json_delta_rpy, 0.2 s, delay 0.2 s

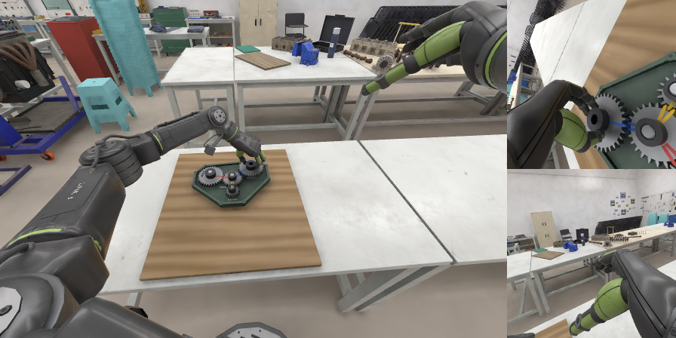R 478 -67 479, 57 58 -58, 82 -41 39, 96, tips 15 -12 123, 21 106 124, 4 106 125, -13 107 122, -28 104 102. L 613 211 78, 27 1 -96, -4 100 -1, 31, tips 16 -23 124, 25 -70 125, 6 -68 125, -10 -43 56, -22 -42 51. Base. Camera 103 28 565, 68 23 -69, 32 -95 0

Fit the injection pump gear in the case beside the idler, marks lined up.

{"left": {"position": {"x": 0.2, "y": -0.9, "z": -4.2}, "grip": 0.17}}
